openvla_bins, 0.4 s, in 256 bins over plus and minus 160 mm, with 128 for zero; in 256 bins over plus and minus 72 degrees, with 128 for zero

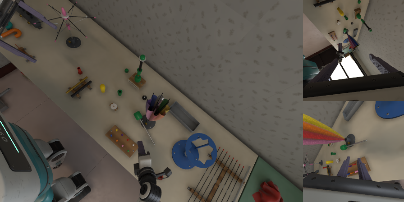R -55 224 819, -20 -38 90, 1 92 39, 30. L -384 -205 587, 79 50 35, 53 -85 0, 128. Base. Camera 935, 19 -39 -90

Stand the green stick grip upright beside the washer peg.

144 123 146 108 93 169 60 128 128 128 128 128 128 255 128 128 128
